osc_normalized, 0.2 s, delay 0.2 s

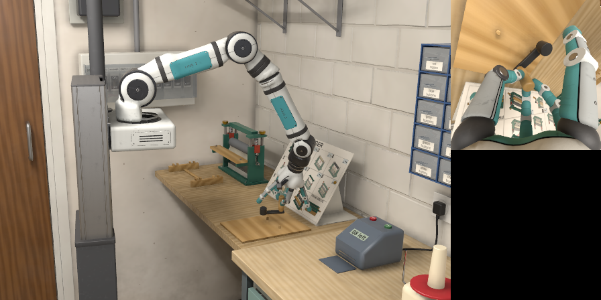R 583 34 935, -14 40 -91, 21 91 36, 15, tips 0 -18 146, 91 -29 145, 10 12 146, -8 12 146, -100 -33 140. Base. Camera -98 -1714 1598, 25 94 -25, 97 -25 1

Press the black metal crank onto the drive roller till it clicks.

[-0.001, 0.071, 0.046, 0.012, 0.104, -0.077, 0.99, 0.000, 0.000, 0.000, 0.000, 0.000, 0.000, 0.000, 0.000, 0.000, 0.000, 0.000, 0.000, 0.000, 0.000, 0.000, 0.000, 0.000, 0.000]
